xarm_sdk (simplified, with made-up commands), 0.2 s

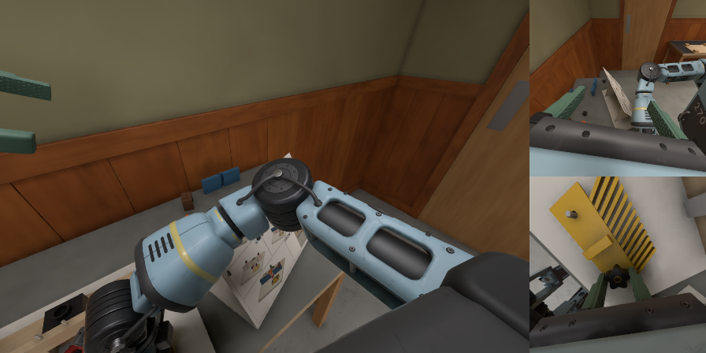R 289 133 55, 0 0 -100, 100 -7 0, 38. L 400 140 527, 25 -88 -40, -96 -17 -21, 110. Base. Camera 104 -30 593, 77 -28 -57, -34 -94 0
right.set_servo_cartesian([288.9, 133.1, 55.0, -179.7, -0.2, 85.7])
right.set_gripper_position(294)
left.set_servo_cartesian([400.3, 140.2, 527.0, -152.9, -63.0, -104.3])
left.set_gripper_position(850)
base.move(0.0, 0.0, 0.0)

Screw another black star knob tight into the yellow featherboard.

right.set_servo_cartesian([289.1, 133.1, 55.1, -179.8, 0.2, 57.8])
right.set_gripper_position(247)
left.set_servo_cartesian([400.3, 140.1, 527.1, -152.9, -63.0, -104.4])
